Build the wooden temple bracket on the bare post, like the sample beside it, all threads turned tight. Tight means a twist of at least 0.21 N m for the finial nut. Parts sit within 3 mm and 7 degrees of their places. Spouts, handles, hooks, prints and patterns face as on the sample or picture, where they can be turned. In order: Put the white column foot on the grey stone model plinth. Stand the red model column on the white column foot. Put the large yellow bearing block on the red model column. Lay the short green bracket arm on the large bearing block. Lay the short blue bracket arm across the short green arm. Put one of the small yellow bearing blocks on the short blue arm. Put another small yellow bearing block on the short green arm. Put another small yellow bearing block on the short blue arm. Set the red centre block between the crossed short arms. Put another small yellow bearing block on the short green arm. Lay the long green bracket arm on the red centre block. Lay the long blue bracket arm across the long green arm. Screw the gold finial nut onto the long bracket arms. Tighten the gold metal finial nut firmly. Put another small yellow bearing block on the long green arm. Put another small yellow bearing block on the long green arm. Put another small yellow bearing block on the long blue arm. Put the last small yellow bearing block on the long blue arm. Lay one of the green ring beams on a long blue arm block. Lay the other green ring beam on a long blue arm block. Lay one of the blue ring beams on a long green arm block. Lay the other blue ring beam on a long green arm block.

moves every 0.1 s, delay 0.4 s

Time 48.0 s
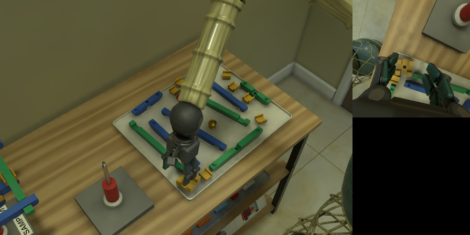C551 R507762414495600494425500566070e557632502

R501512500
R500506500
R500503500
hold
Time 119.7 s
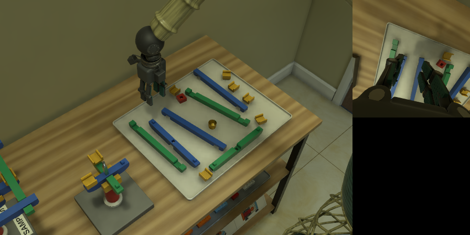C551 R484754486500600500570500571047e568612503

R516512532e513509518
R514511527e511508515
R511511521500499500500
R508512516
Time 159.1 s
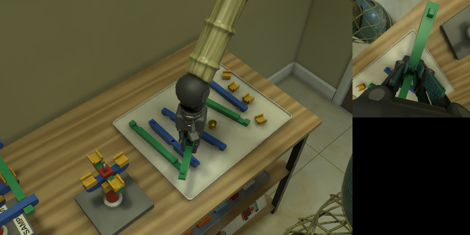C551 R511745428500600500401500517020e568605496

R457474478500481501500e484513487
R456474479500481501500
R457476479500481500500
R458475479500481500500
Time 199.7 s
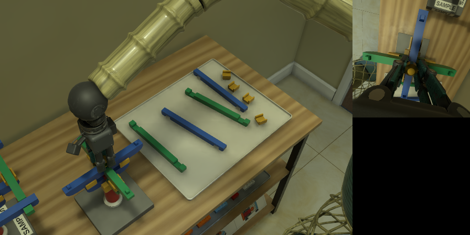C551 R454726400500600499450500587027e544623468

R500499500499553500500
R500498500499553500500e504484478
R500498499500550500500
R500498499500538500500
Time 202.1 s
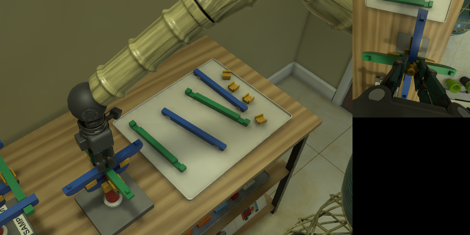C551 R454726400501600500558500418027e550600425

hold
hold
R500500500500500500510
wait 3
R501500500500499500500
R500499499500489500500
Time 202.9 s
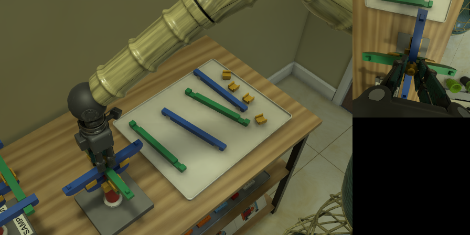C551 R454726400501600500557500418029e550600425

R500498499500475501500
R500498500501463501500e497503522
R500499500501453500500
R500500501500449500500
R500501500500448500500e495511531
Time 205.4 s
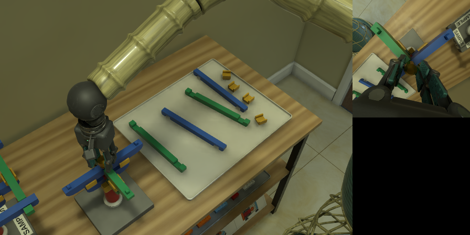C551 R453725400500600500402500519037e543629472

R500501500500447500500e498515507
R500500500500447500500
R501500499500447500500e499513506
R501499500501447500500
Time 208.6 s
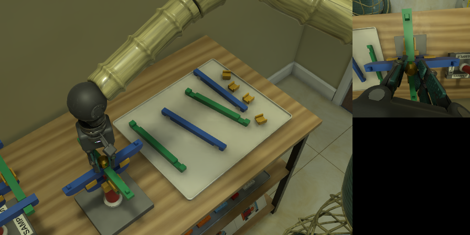C551 R454726399501600500403500476027e542634475

R500499501500553500500e503483488
R500499501500553500500
R500499501500553500500e503482484
R500499501500552500500
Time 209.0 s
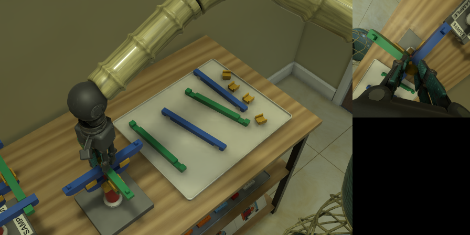C551 R454726399500600499415501552027e543627471

R500499501500553500500e503482482
R500499501500553500500
R500499500500552500500e504483479
R500499500500553500500
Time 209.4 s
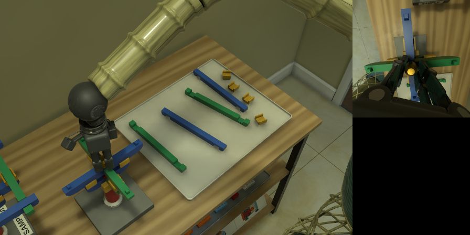C551 R454726400500600499478501597027e544620465

R500498500500553500500e504484475
R500498500500553500500
R500498500500552500500
R500498499500552500500e504486472
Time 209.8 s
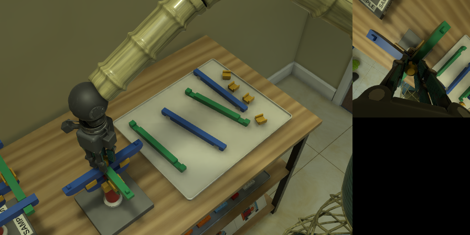C551 R454726400499600500554501584027e545612456

R500498499500552500500
R500498499500553500500e505489470
R500498499500552500500
R500498499500545500500
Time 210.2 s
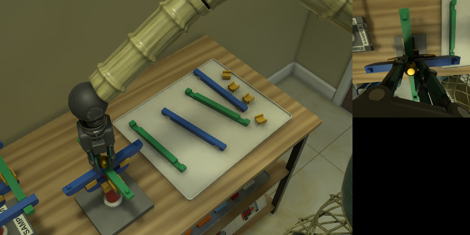C551 R454726400500600500598500520027e547606445

R500498499500536500500e503495478
R499498499500521500500
R499498499501508501500
hold
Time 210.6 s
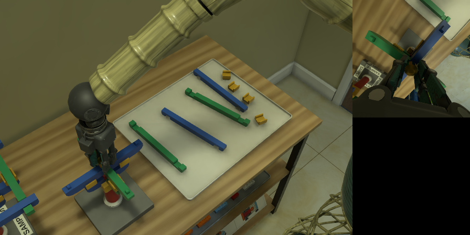C551 R454726400500600500583500444027e549601433

hold
R500500499500500500500
hold
hold
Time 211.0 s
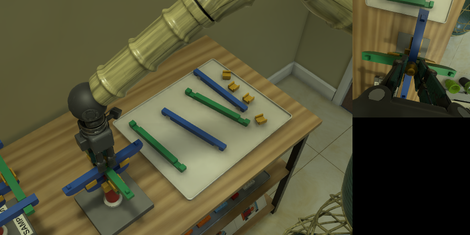C551 R454726400501600500559500419027e550600426

hold
R500500499500499500510
hold
hold
hold
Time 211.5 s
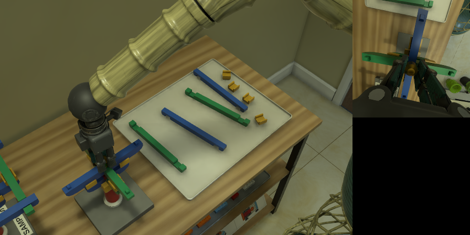C551 R454726400501600500558500418027e550600426

R501500501500498500500
R500499500500486500500
R500498499500472500500
R500499500500460500500e497504524
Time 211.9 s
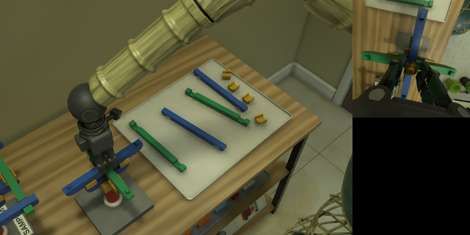C551 R454726400500600500558500419037e550600426

R500500501501452500500
R500500501501448500500e496510531
R500500500500447500500
R500500500500448500500
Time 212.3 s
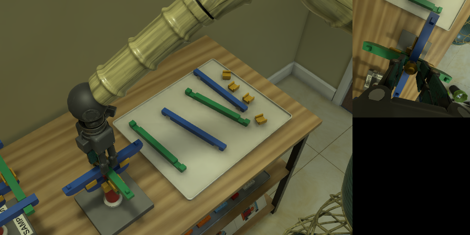C551 R454726400500600500579500439037e550601429

R500500500500447500500e496513529
R500500500500447500500
R499500501500447500500e495517528
R500500500500448500500
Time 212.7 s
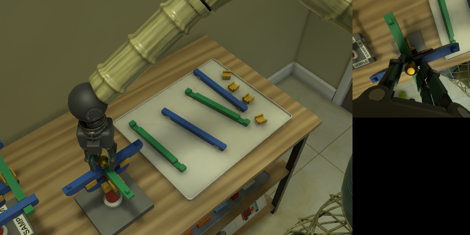C551 R454726400500600501599500512037e548604442

R500500499500448500500e496517523
R500500499501448500500
R500500500501447500500e496519519
R500501500500447500500
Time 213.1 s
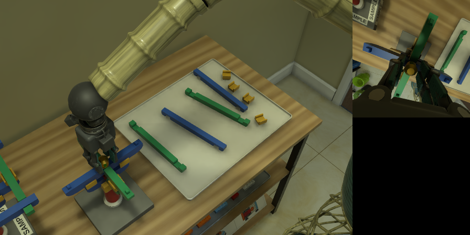C551 R454726400499600500561500579037e546610454

R500501500500447500500
R500500500500448500500e497517515
R501500499501447500500
R500500500501447500500e497518513
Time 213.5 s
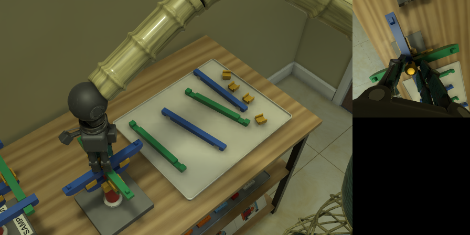C551 R454726400499600500496500600037e544618463

R500500499500447500500
R500500500500447500500e498516511
R501500499500448500500
R501501499501448500500e498515508
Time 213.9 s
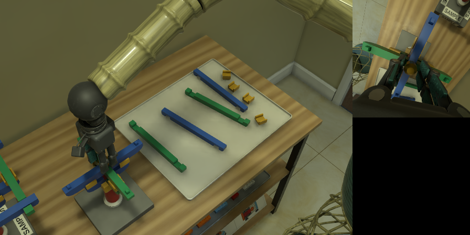C551 R454726400500600500420500560037e543625469

R500500499501447500500
R500500500500447500500e498515508
R501500500500447500500
R501501500500447500500e499514507
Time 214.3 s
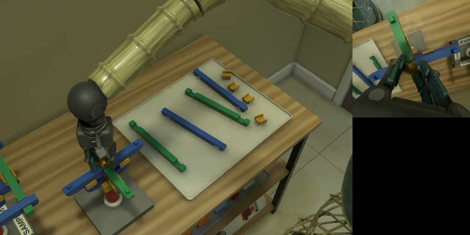C551 R454726400500600500401500484037e542632474

R501500499500447500500
R501501500501448500500e499512505
R500499500501448500500
R500500500500453500500e499511504
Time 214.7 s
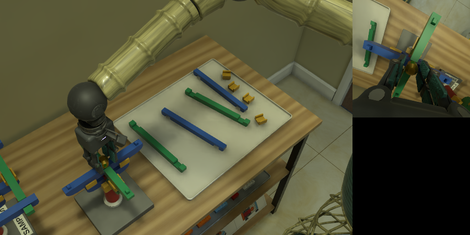C551 R454726400500600500443500418037e542638477

R500499500500461500500
R501501501500476500500
R500500500500490500500
R500500499
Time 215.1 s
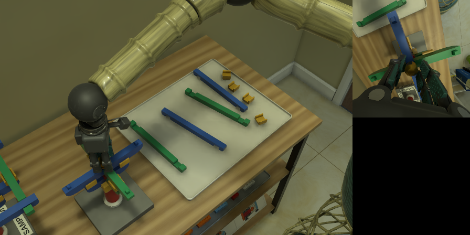C551 R454726400500600501508501400037e541643479

R500500499500500500479
hold
hold
hold
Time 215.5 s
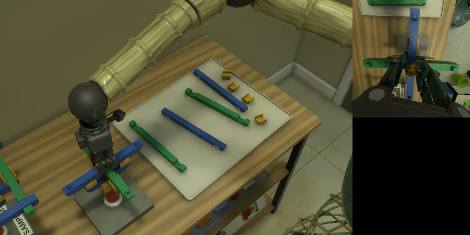C551 R454726400500600500546500411037e541645480

hold
hold
R501499500500515500500e500500500
R501499500500532500500
R501499500500544500500e500493497
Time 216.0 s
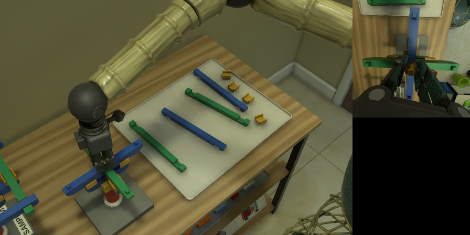C551 R454726400500600500545500411027e541645480

R500499500500549500500
R500499500500553500500e501490496
R500499500500554500500
R500499500500553500500
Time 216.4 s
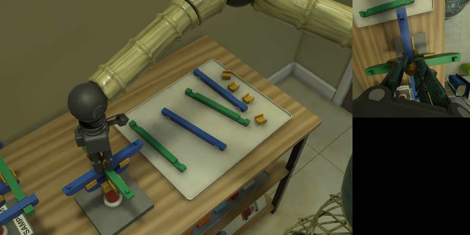C551 R454726400500600500516500401027e541644480

R500499500500552500500e501488494
R500499500500553500500
R499499500500553500500e502488494
R499499500500553500500
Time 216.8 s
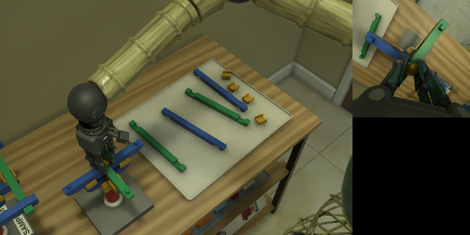C551 R454726400500600500442500419027e541640478

R499499500500553501500e502485492
R499499500500553501500
R499499501500553501500e503483490
R499499501500553501500
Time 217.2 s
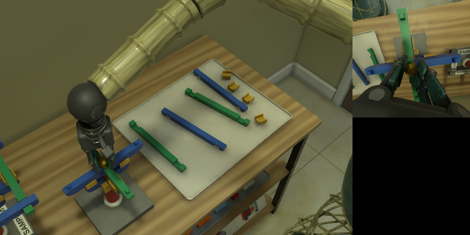C551 R454726400501600500401501484027e542634475

R499499501500553501500e503483489
R499498501500553501500
R499498501500553501500e503482486
R499498501500552500500
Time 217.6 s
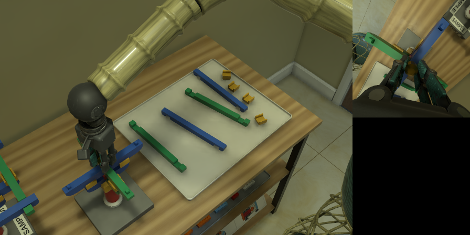C551 R454726400501600500414501551027e543628471

R499498501500552500500
R500498500500553500500e504481481
R500498500500553500500
R500498500500553500500e504483478
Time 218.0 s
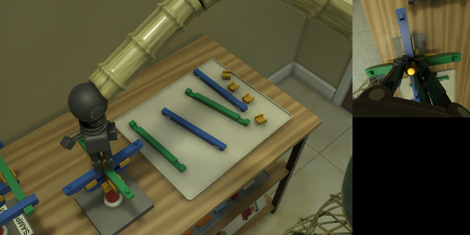C551 R454726400500600500487500599027e544621465

R500498500500553500500
R500498500500552500500e505484476
R500498500500552500500
R500498500500553500500e505485472
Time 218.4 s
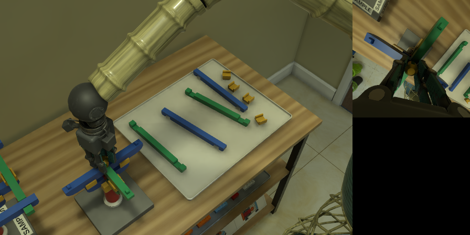C551 R454726400500600500561500579027e545613457

R500498500501553500500e505486471
R500498499501553500500
R500498499500551500500e506489469
R500497499500546500500
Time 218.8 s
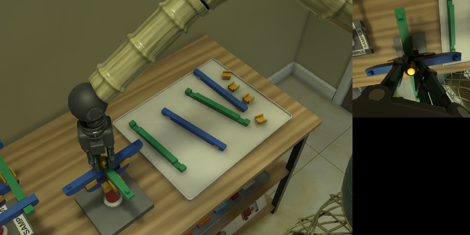C551 R454727400500600500599500512027e547607446

R500497499501537500500e504494478
R500497499501521500500
R500497499500507500500
hold
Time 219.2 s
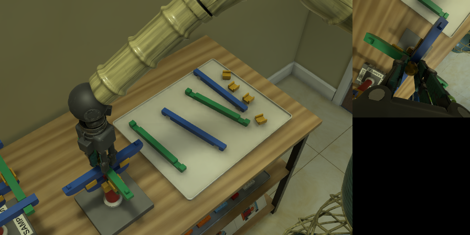C551 R454727400500600500579500439027e549602434

hold
R500497499500500501510
hold
R500497499500499500500
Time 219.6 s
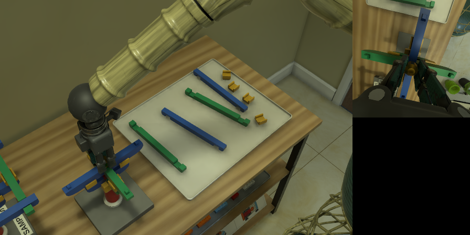C551 R454727400500600500560500420027e549601428

hold
R500501500500492500500
R501501500500478500500
R501500501501464500500
R500500501501454500500e496508528
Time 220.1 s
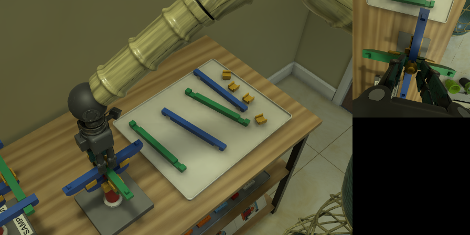C551 R454726400500600500560500420037e550600428

R500501501500449500500
R500500501500448500500
R500500501500448500500e495513529
R500500500500448500500
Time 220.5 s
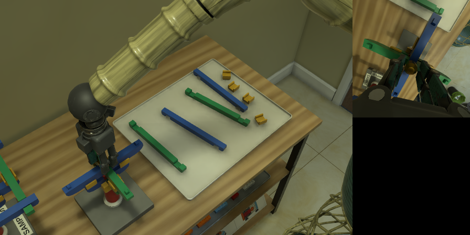C551 R454726400500600501581501442037e549601432

R500501500501448500500e495516528
R500500500501448500500
R500500500500448500500
R500500500500448500500e496518523
